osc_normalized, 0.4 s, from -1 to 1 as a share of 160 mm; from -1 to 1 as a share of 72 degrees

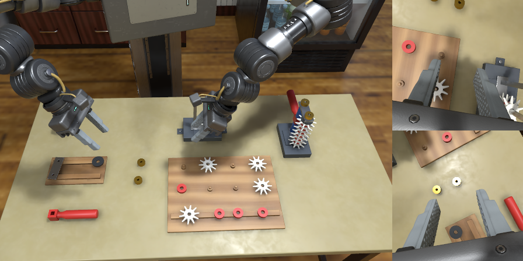R 485 -262 999, 25 43 -87, 87 -50 0, 47. L 487 0 929, -16 -47 -87, -95 30 1, 43. Base. Camera 1020 -176 1672, -57 19 -80, 29 96 2

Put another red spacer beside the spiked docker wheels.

[0.000, 0.000, 0.000, 0.000, 0.000, 0.000, 0.15, 0.339, -0.274, -0.390, 0.003, 0.002, -0.014, 0.22, 0.000, 0.000, 0.000]
